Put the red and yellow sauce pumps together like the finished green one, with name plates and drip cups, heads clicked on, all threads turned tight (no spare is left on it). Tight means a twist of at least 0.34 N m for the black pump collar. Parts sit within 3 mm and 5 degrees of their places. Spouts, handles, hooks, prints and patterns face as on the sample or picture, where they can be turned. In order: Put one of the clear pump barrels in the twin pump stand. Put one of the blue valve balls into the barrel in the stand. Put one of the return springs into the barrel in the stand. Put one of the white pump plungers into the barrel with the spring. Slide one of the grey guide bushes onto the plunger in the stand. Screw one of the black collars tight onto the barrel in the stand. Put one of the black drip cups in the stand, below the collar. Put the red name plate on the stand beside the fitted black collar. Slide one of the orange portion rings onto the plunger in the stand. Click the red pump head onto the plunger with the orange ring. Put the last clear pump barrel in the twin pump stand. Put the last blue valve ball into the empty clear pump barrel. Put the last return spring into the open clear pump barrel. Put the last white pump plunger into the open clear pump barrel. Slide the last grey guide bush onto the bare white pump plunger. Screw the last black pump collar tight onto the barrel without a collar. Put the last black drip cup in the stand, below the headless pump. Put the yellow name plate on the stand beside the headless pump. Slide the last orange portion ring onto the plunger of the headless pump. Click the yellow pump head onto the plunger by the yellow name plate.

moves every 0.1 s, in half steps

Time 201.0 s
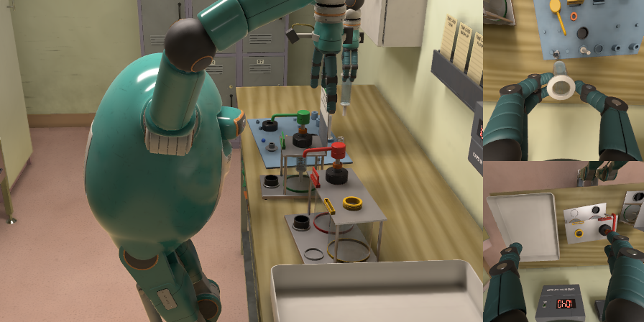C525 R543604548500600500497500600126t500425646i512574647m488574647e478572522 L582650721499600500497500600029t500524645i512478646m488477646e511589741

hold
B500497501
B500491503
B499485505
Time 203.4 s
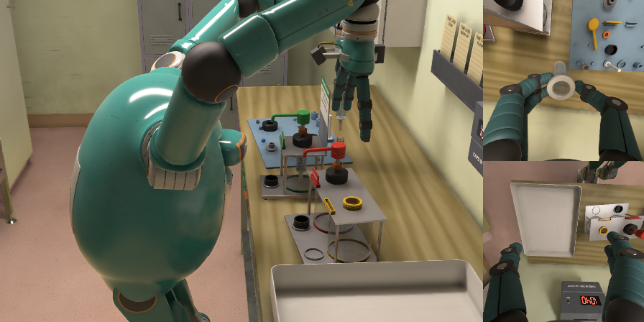C525 R551604514500600500487500599126t500425646i512574647m488574647e489572483 L574650690499600500488500599029t500524645i512478646m488477646e501589704

hold
L501482494500510500500
L504464480500524500500
L508450455500538500500
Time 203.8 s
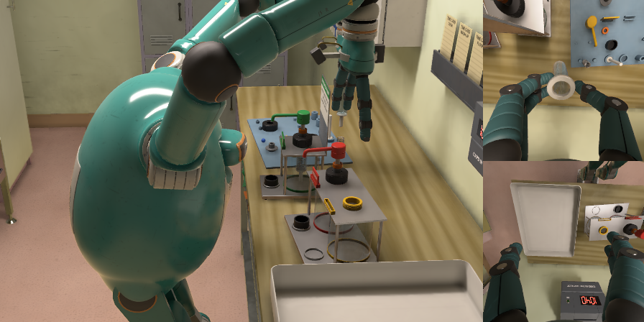C525 R551604515500600500487500599126t500425646i512574647m488574647e489572483 L575645687499600500500500600029t500524645i512478646m488477646e502588703

L513444435500548500500
L517444416500556500500
L516452406500558500500
L516458400500560500500
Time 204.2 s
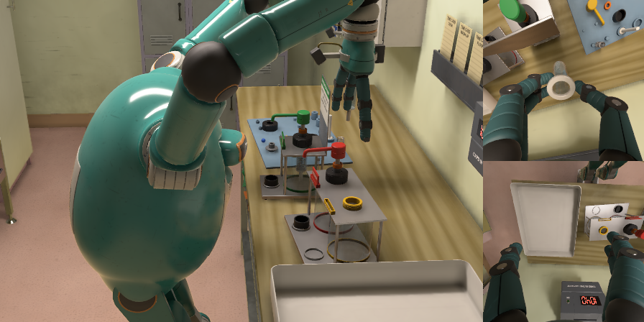C525 R551604514500600500487500599126t500425646i512574647m488574647e489572483 L578633669499600500540500592029t500524645i512478646m488477646e508585694

L514462399500560500500
L511470395500560500500
L507476393500560498500e525484438
L503482393500560498500e525488438
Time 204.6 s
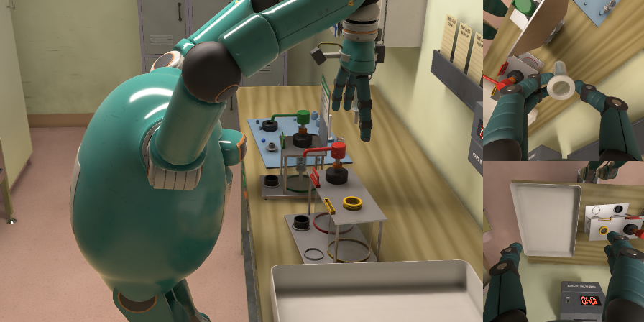C525 R551604514500600500487500599126t500425646i512574647m488574647e489572483 L581628649500600500573500568029t500524645i512478646m488477646e515582681

L499484392500560500500
L497488392500560500500
L495484392500560500500
L493484394500560500500
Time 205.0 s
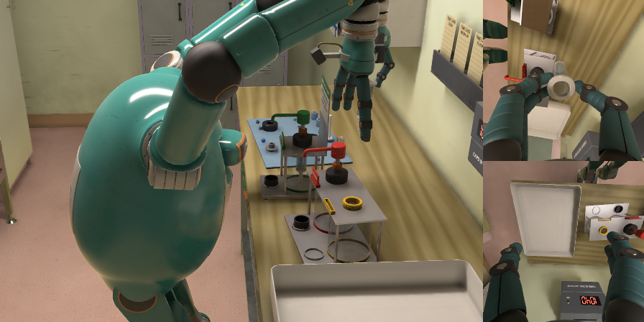C525 R551604515500600500487500599126t500425646i512574647m488574647e489573483 L580624623500600501597500524029t500524645i512478646m488477646e520582666

L489488393500560498500
L483500393498560498500
L477508396498560500500
L474520400500560500500
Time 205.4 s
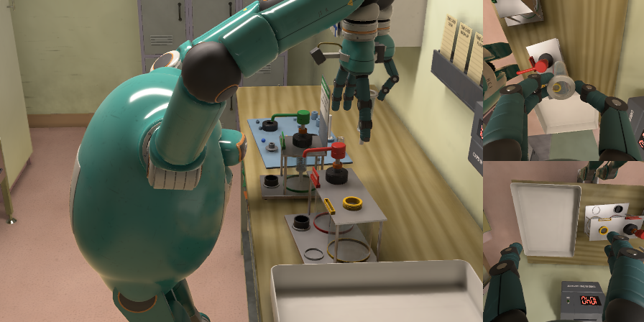C525 R551604514500600500487500599126t500425646i512574647m488574647e489573483 L576624599500600500598500478029t500524645i512478646m488477646e523583651

L470530400500560500500
L468538402500560500500
L466542406500558500500
L467542416498554500500
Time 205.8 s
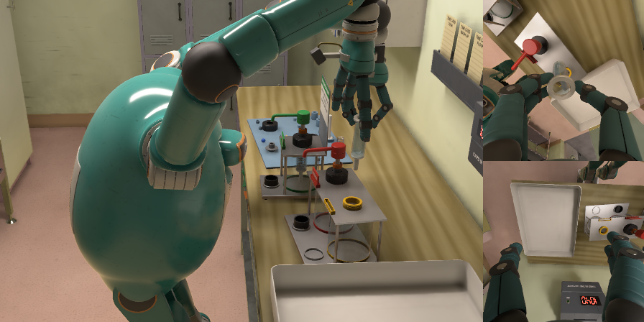C525 R551604514500600500487500599126t500425646i512574647m488574647e489573483 L569633578500600501579500438029t500524645i512478646m488477646e525587638

L472540428498548498500
L480532449500536498500
L487524469500524500500
L495512484498512500500
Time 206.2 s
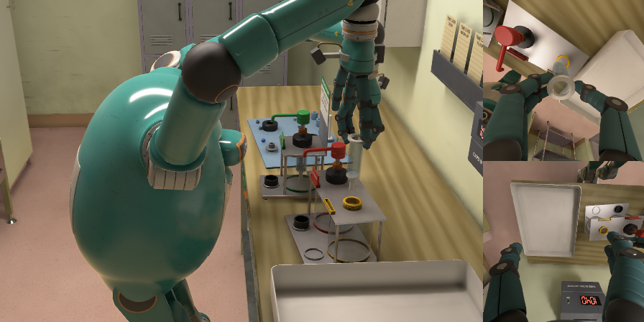C525 R551604514500600500487500599126t500425646i512574647m488574647e489573483 L566639569500600500561500421029t500524645i512478646m488477646e526591631

L498506494498504500500
hold
L500500500500500500500
hold
hold
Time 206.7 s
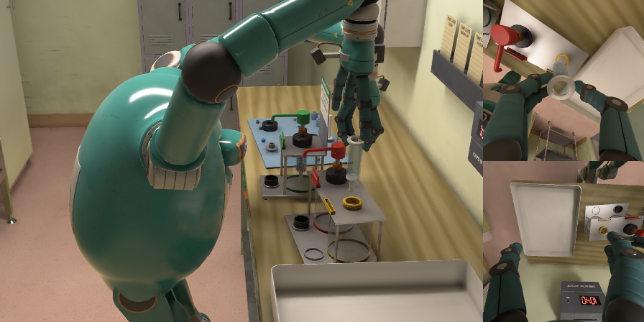C525 R551604514500600500487500599126t500425646i512574647m488574647e489573483 L565639568501600500560499420029t500524645i512478646m488477646e526591631

hold
L504516504492500499500e504498524
L506534505486500497500
L504548506490500499500
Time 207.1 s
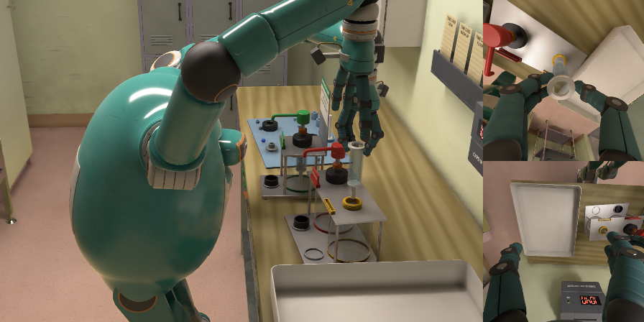C525 R551604514500600500487500599126t500425646i512574647m488574647e489572483 L566644569502600493560494421029t500524645i512478646m488477646e527591636

L500554504
L500546500
L500534498
L500524498
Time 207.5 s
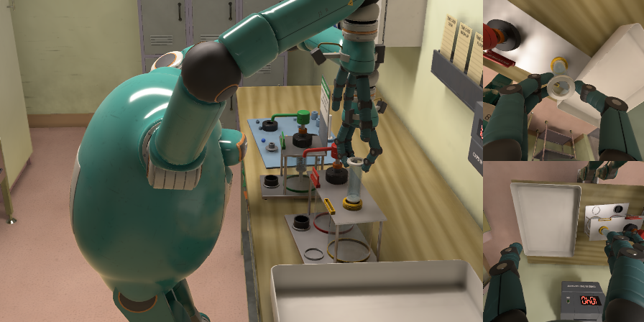C525 R551604514500600500487500599126t500425646i512574647m488574647e489572483 L566653569502600493560493421029t500524645i512478646m488477646e529596638

L498518500
hold
L500502502
hold
hold
